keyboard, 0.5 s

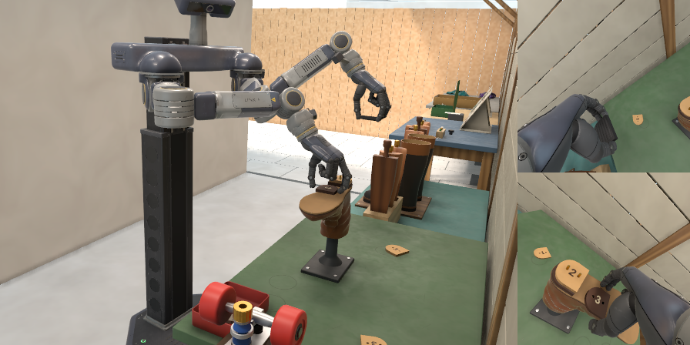R 195 348 1099, 2 100 -1, 88 -2 -47, 63, tips 15 7 124, 24 86 126, 7 86 125, -10 40 66, -21 39 59. L 344 194 1331, 1 100 -1, -88 1 47, 45, tips 16 -17 124, 23 -76 125, 6 -76 125, -10 -43 56, -22 -42 51. Base. Camera 599, 1 28 96, 100 -4 0

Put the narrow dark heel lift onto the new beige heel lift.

R> f3 x5 thumb 0 3 0 index 0 -3 -1 middle 0 -4 0 L> x15 thumb -2 0 0
